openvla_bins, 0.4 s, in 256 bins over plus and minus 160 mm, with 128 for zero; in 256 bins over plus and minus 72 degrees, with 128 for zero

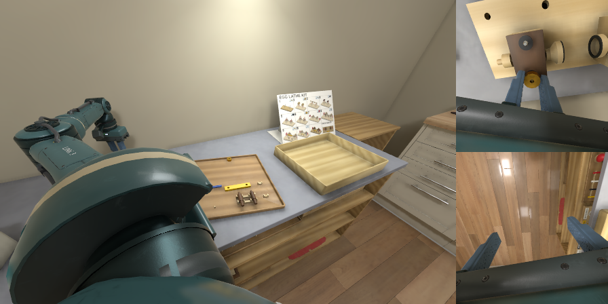R 430 93 154, 0 82 57, -54 -48 69, 110. L -480 4 680, 0 82 57, -100 0 0, 25. Base. Head 57 34. Camera 498, 0 -83 -57

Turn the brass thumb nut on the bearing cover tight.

128 128 128 128 128 128 255 128 128 128 128 196 175 0 128 128 128 128 128
